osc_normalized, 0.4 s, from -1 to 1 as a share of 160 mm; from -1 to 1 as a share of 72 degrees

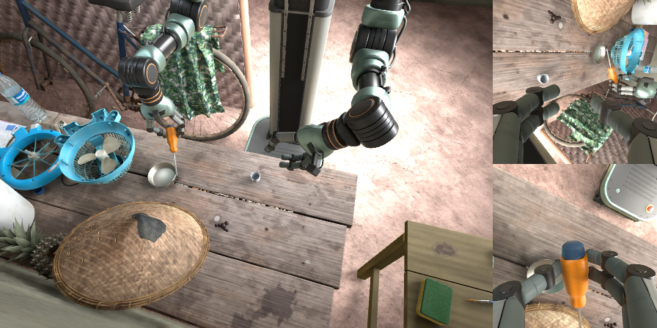R 412 -294 820, -1 3 -100, -46 89 3, 23, tips 0 -20 144, 12 19 146, -12 20 146. L 480 59 925, -1 -71 -71, 0 -71 71, 36, tips 0 27 145, 12 -25 147, -12 -26 147. Camera 856 131 1497, -49 -21 -85, -28 96 -7

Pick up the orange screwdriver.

[0.055, 0.139, 0.166, 0.013, 0.022, -0.410, 0.87, 0.000, 0.000, 0.000, 0.000, 0.000, 0.000, 0.000, 0.000, 0.000, 0.001, 0.002, -0.001, 0.000, 0.000, 0.000, 0.43, 0.000, 0.000, 0.000, 0.000, 0.000, 0.000, 0.000, 0.000, 0.000]
